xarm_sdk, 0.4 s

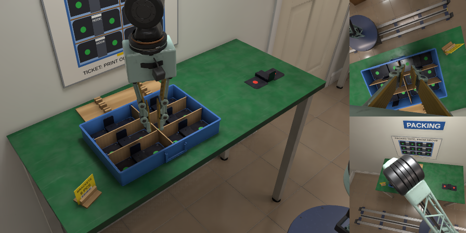R 504 550 141, 0 -1 -100, 45 89 -1, 22. Camera -104 962 758, 60 -48 -63, -63 -78 -1
arm.set_servo_cartesian([504.2, 550.1, 141.1, -179.3, 0.3, 153.5])
arm.set_gripper_position(106)

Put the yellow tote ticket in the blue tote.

arm.set_servo_cartesian([503.0, 653.2, 139.7, -180.1, 0.1, 134.5])
